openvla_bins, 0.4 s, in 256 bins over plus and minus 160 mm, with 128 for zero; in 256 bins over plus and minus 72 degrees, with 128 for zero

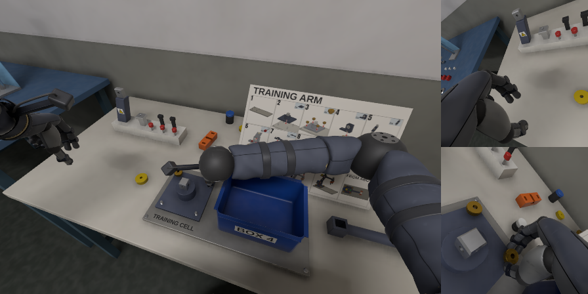R -35 101 583, -1 71 70, -10 -70 71, 19, tips 15 29 124, 23 64 125, 6 63 125, -10 43 55, -22 42 51. L -365 12 447, 0 71 70, 39 65 -66, 38, tips 15 -20 124, 24 -73 125, 6 -73 125, -10 -40 66, -22 -39 60. Base. Head 2 44. Camera 524, 0 -72 -70

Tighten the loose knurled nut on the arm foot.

128 128 128 128 142 141 13 128 128 128 128 128 128 128 128 128 128 128 128 128 128 128 128 128 128 128 128 128 101 128 128 128 128 128 128 128 128 128 128 128 128 128 128 128 128 128 128 128 128
